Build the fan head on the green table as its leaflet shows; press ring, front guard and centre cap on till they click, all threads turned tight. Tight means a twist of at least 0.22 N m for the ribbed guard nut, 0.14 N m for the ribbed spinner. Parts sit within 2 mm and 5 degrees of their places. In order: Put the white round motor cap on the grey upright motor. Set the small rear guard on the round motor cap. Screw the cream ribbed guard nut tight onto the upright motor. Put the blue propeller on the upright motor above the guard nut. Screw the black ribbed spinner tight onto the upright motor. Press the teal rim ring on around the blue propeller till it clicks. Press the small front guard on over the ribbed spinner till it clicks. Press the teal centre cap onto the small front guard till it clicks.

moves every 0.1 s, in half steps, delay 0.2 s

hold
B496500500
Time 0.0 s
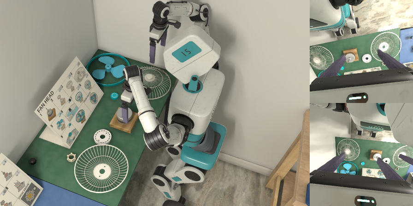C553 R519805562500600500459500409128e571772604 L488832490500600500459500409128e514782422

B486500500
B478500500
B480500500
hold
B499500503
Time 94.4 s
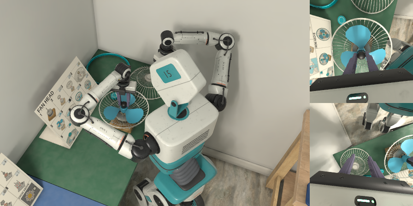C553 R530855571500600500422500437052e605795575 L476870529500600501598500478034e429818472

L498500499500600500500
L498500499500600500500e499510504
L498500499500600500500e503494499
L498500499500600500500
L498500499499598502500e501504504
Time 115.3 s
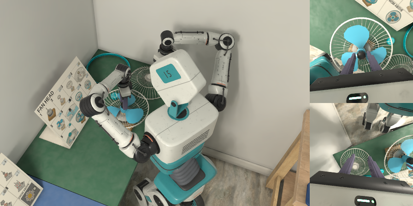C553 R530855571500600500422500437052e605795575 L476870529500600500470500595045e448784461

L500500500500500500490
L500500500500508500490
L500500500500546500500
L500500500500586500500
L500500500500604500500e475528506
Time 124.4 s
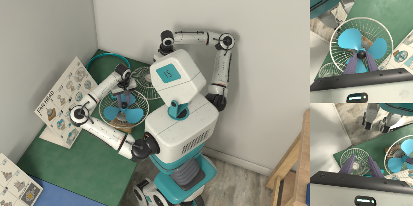C553 R530855571500600500422500437052e605795575 L476871529500600500406500466034e429818471

L498500499500520500500
L499498497499514502500
hold
hold
L500500500500500500500
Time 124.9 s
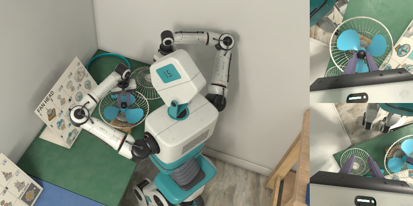C553 R530855571500600500422500437052e605795575 L476871529500600500402500478034e429818471

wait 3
L499500497500500500511
L499500497500504500500
L499500497497506501500
hold
hold
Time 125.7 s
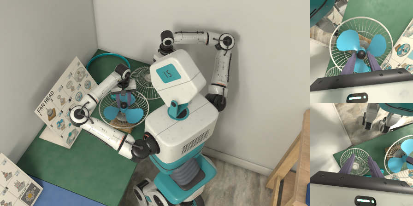C553 R530855571500600500422500437052e605795575 L476871529500600500402500480045e429818471

hold
hold
L501478498
L500458500
L500456500e509468492
L500464500e510460489
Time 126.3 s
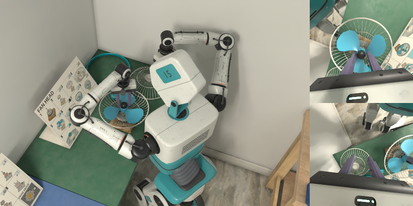C553 R530855571500600500422500437052e605795575 L476871529500600499402500481045e430817472

L500478500e507474492
hold
hold
hold
B500500501
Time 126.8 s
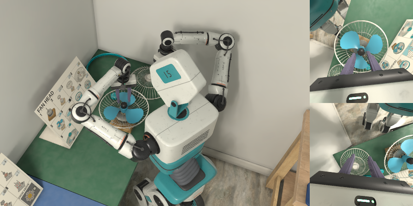C553 R530855571500600500422500437052e605795575 L476861529500600499402500481045e432811470

B499500509
B496500523
B493500539
R499498497 L499500497 B491500553
L499500497 B490499562
R498500499 B490499566
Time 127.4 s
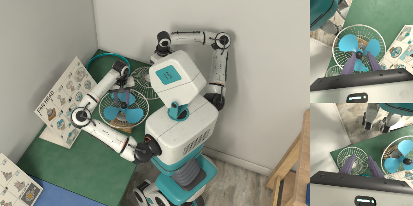C553 R524855568500600500427500432052e598795577 L473862522500600499403500474045e433811461

B490499567
B490499563
B491500554
B493500541
B496500526
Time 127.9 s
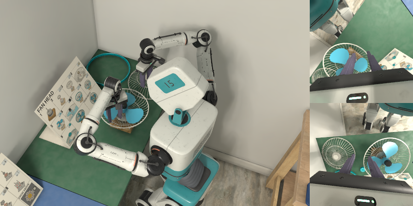C553 R503855554500600500446500416052e573795580 L465862497500600500413500451045e442811428

B499500511
R501502503 L501500503500500500500
hold
hold
L500500500
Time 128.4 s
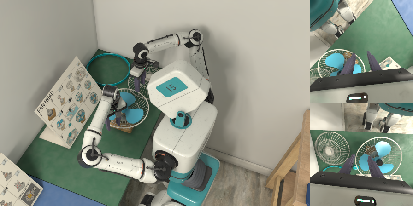C553 R497855548500600500453500412052e565795580 L464862487500600500417500444045e447811416

hold
hold
R489514520500488500474 L491494482
R477530543500474500500 L479488463
R467542560500464500500 L466484446500498500500
R461548571500458500500 L459482433e511490425
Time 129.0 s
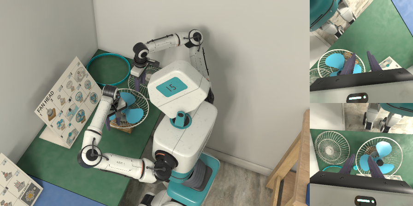C553 R497856550500600500457500410052e564796581 L464861486500600500417500444045e447811415

R459552577502454501500 L459480429e516488423
R458554579502454501500 L464480433e512502434
R458554581501454503500 L471486448500498500500
R458554581501452503500e474532508 L480490466
R458554579502452501500e470530502 L489494482
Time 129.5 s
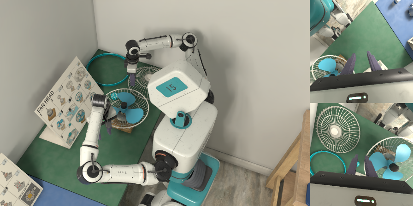C553 R486869569501600500495500400026e559807586 L454856469500600500418500443045e449811397

R458554579502454501500e462534500
R456554580501454503500e460538499
R457554576501454503500e455538495
R461558569502458501500e457538489
R468560557502466501500
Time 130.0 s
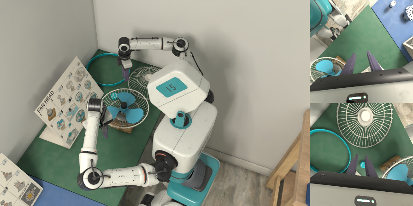C553 R474884591501600499539499408026e549817587 L451855464500600501418500442045e450812393

R479554535503480503500
R489544513503492503500
R497524503
hold
hold
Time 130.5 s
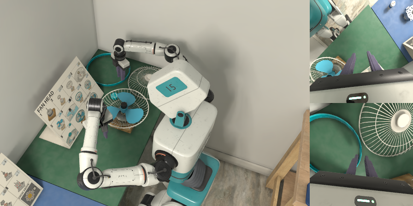C553 R468900603500600500562499421026e540827585 L451855464500600500418500442045e450812393

R500500500500500500500
hold
R498502499
R497514501
R497528501
R500532500
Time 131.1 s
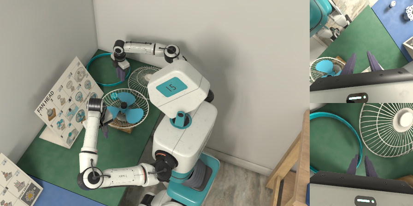C553 R467901603500600500562500421026e540827585 L451855464500600500418500442045e450812393

R500528500
R500516500
hold
hold
R500500500500500500474
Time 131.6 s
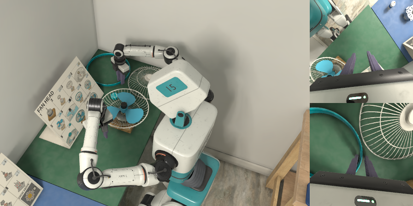C553 R467908603500600500562500421026e540831586 L451855464500600500418500442045e450812393

hold
R500500500
hold
hold
hold
hold
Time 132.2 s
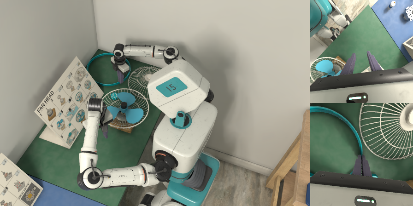C553 R467908603500600500562500421003e540831586 L451855464500600500418500442045e450812393

hold
R500472500500498500500
R502442501e503470497
R505418504500496500500e508458494
R508404507500492500500e506458494
R509396510500490500500e505460491
R512396508500488500500e502458488
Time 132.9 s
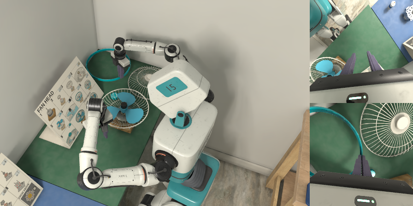C553 R468894604500600500564500423003e541825585 L451855464500600500418500442045e450812393

R513398505500486500500e501458485
R515400499502484501500e502462488
R527410484503480499500e521460494
R540426465501474498500e539462503 L500498500
R545452448500472500500e556474515 L500494500
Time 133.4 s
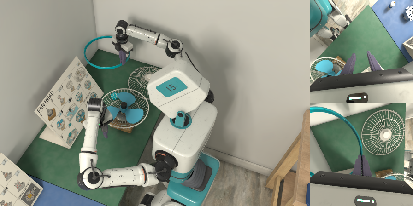C553 R471868605500600500573500431003e542814582 L451855464500600500418500442045e450812393

R547478436498470499500e561486519 L500490500
R549494432498470499500
R547500431498470499500
R543502430498470499500
R542504432498472499500 L501502504500500500460
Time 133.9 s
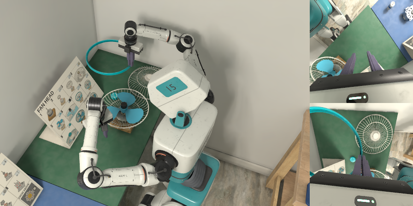C553 R484856591500600501589500453003e556808586 L451853464500600500418500442045e450811393

R540504433498472499500e532498507 L495504526500498500460
R538504433498472499500e527496503 L491502552500496500460
R535504434498470499500e520498503 L489502576500496500500
R533502433498470499500 L487502593500494500463
R531502435498472499500 L486502601499494502500
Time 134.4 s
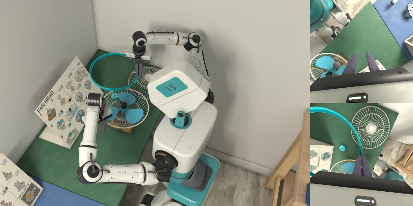C553 R496857570500600501599500483003e566808588 L449854472500600500419500441026e449810398

R530502436498472499500 L485504600501494503500
R528502436498470499500 L485502600502492501500
R527502435498470499500 L485502600502492501500
R525504434498470499500e494488492 L485504599502494501500
R520510437498472499500e492488493 L486512590501494503500
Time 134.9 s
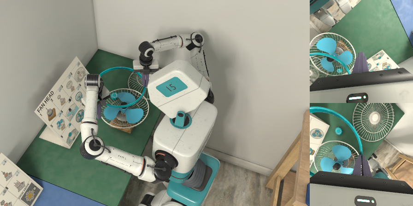C553 R505858552500600501599500512003e569807588 L445854499501600499423500436000e449808425

R514530454500476500500e490500499 L490530566
R507548473497482501500 L493548540
R503552486 L495552520504498501500
R501544496500498500500 L497544508e490512492
R500524500 L500524500
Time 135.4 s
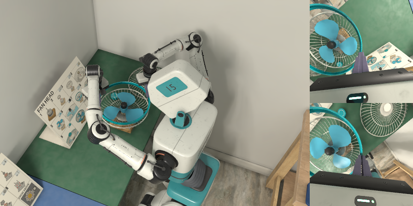C553 R509866540500600500594500533003e566807588 L443862517500600499426500433000e454811445

L500506500
hold
L500500500
hold
R500500500499500502500
hold
R500502500499500504500 L500502500
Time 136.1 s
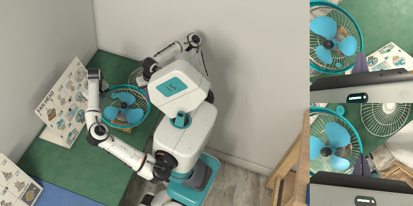C553 R509870540501600500594499534003e565809589 L443867518500600500426500432000e452813444

R500504500498500506500 L500506500
R500506500 L500510500
R498508499 L500510500
R498508499 L500510500
R500508500 L500510500
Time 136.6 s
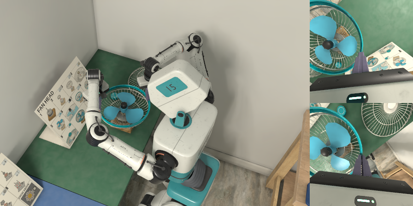C553 R509871540498600499594503534003e567810589 L443868518500600500426500433000e452813444

R502508501 L500510500
R500508500 L500510500
R500508500 L500510500
R500508500 L500510500
R500508500 L500510500
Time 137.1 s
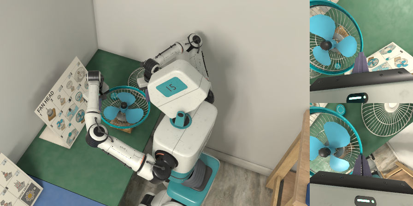C553 R509873540498600499594502534003e567811590 L443871518500600500426500433000e451814444

R500508500 L500510500
R500508500 L500510500
R500512500 L500512500
R500516500 L500516500
R502516501 L500518500
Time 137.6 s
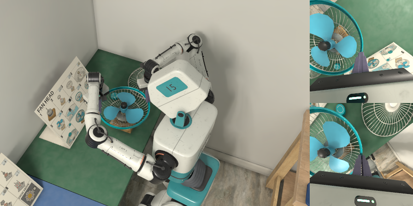C553 R509875540497600499594503534003e567812590 L443873518500600501426500432000e451815443

hold
hold
R502508501499500497517 L500508500
R502502501 L502502501
R502500501 L502500501
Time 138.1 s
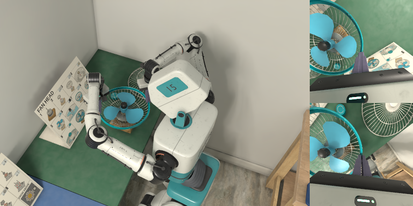C553 R509875540497600499594503533003e567812590 L443873518499600501426500432000e451816443

hold
hold
L500500500
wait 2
R500478513500500500534e511490498 L495474490500498500540
R502460532 L485452476500496500540
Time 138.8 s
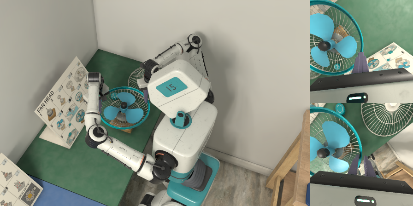C553 R509875540498600499594502533020e567812590 L443873518500600500426500433000e451816444

R505470565 L471450448500492500540
R505492595501498498500 L456462424498486499540
R505502608 L448468412498484499540
R505506608503500499500e544526509 L448470410500484500537
R505506608e536522506 L450470411500482500500
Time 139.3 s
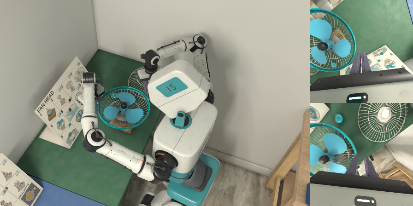C553 R510869553498600498594502534037e575815592 L437863507500600500431500428017e449812434

R505504609e528522505 L451472414498484499500
R507506610503498499500e520516503 L460478431498488499500
R507510608e514514503 L474486453498492499500
R505516608503500499500e508514503 L487492476
R505530601e503514503 L496498494499498502500
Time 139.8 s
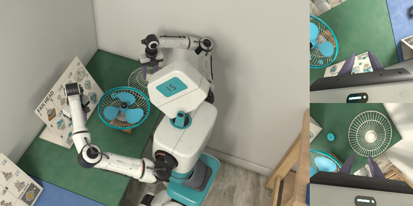C553 R511870583499600498594501535054e584821594 L423856484500600501442501418054e447810416

R503558566e505520504
R500580530504500499500 L500500500
R499574510
R499554504
R500528500 L500500500
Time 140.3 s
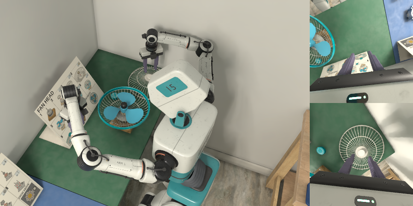C553 R513883604500600499594500535054e586827595 L422855481500600500444500417054e447810414

hold
hold
R500500500
R500504500
R500516500
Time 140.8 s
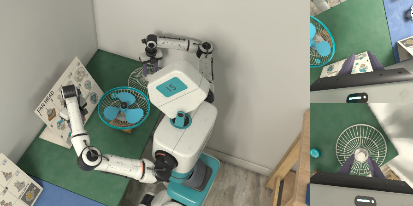C553 R513890604500600500594500535054e587829595 L422855481500600500444500417054e447810414

R500528500
R500532500
R500528500
R500516500
hold
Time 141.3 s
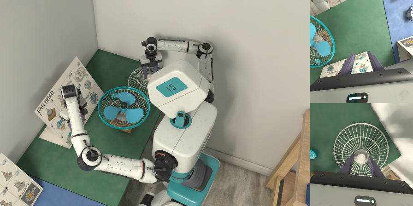C553 R513896604500600500594500535054e587830595 L422855481500600500444500417054e447810414

hold
R500500500500498500460
R500500500500498500460
R500500500500500500460
R500500500500500500460
R500500500500500500465
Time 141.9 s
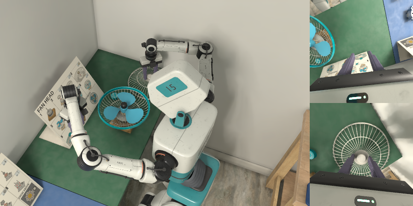C553 R513897604500600500593500535053e587831596 L422855481500600500444500417054e447810414

hold
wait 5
R500472500
R500442500
R498416499e495472496
R498402499e491466495
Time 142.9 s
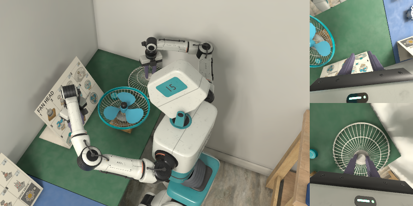C553 R513893604500600500594500535035e587831595 L422855481500600500444500417054e447810414

R497396497e483464494
R496398492e479462493
R488404473
R476416452
R465440431
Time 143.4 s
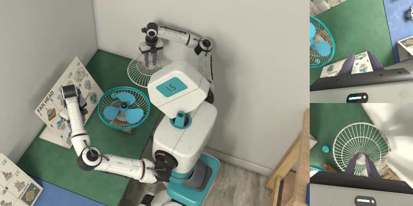C553 R512866603500600500594500535035e584822594 L422855481500600500444500417054e447810414

R459462416
R455476409e456466485
R456484407e455466483
R456486407e451470481
R453486408e446474479
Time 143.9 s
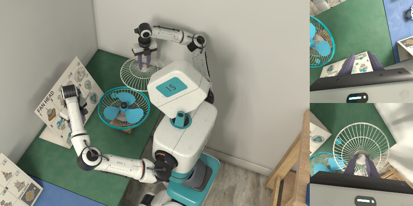C553 R501853581500600501594499535035e573812591 L422855481500600500444500417054e447810414

R453486408e443472474
R454488406e441472469
R454486406e441472463
R456486407e440474458
R454488406e440476454
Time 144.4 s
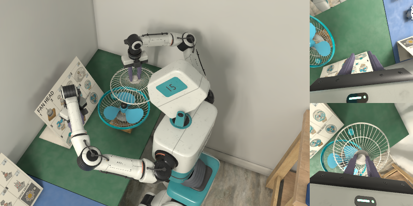C553 R490850558500600501594499535035e557804584 L422855481500600500444500417054e447810414

R455496409e442480453
R461520423e450492462
R470542439e461506478
R484550467e479514495
R495544490e494516506
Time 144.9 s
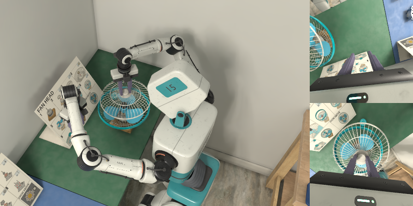C553 R477851531500600501594499535035e540798571 L422855481500600500444500417054e447810414

R500526500e501512509
R501508503e502504505
hold
hold
hold
R499500502
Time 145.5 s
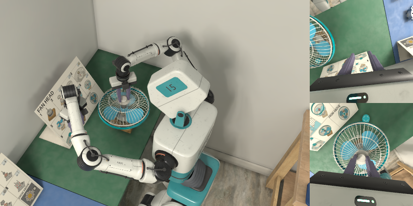C553 R476859529500600500594500535035e537801571 L422855481500600500444500417054e447810414

R497502501
R498506499
R500510500
R500512500
R500510500
R500510500
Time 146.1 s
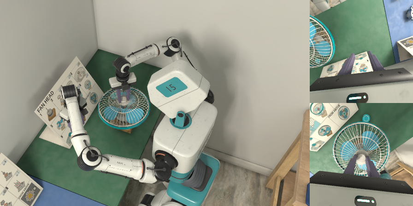C553 R476861529500600500594500535035e537802571 L422855481500600500444500417054e447810414

R499512502
R499512502
R500516500
R500520500
R500524500
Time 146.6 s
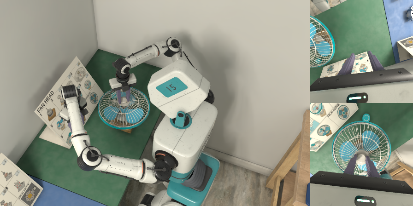C553 R476862529500600500594500535035e537803572 L422854481500600500444500417054e447810414

hold
hold
hold
R499512502499500497515
R499502502
R499500502
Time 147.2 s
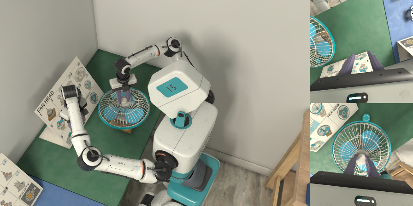C553 R476862529499600500594500535035e537803572 L422855481499600500444500417054e447810414

hold
hold
hold
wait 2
R496480511500500500516e505488498
R491462526e508486496
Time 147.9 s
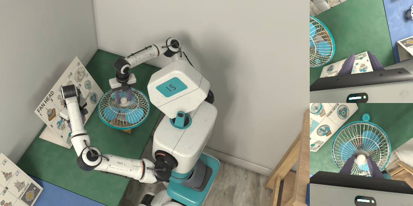C553 R476862529500600500594500535050e536803572 L422855481500600500444500417054e447810414

R479474556496500499500e506504506
R470498583494500498500e503520516
R466512594494500498500e498528518
R466512594494500498500e494526513
R466512594494500498500e488524504
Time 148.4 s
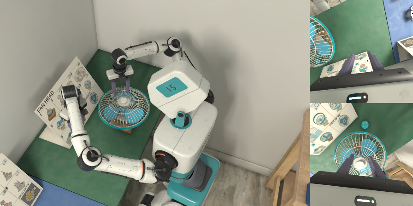C553 R471857541501600497594500535066e538803573 L422855481500600500444500417054e447810414

R466516594496500499500e481524500
R467526590496500499500e474528495
R469540584494500498500e467534491
R473562565e473540497
R481584544498500499500e486540504
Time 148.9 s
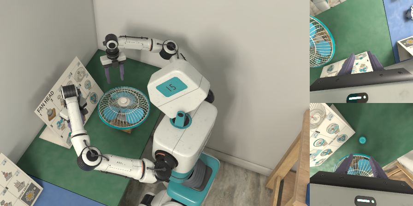C553 R463861564503600491594500535066e533811575 L422854481500600500444500417054e447810414

R490596522498500499500e497546514
R496600505e504548520
R499596496499502502500e512538521
R503586492
R503566492500500500500
